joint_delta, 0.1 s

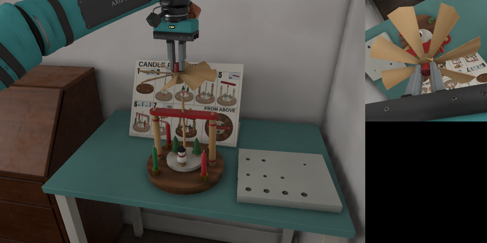R joints -1 6 73 1 101 -19, 699 14 1150, 0 1 -100, -35 94 1, 17. Camera 151 -529 1394, 63 61 -48, 68 -73 -4

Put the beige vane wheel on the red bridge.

R510510493493497489483
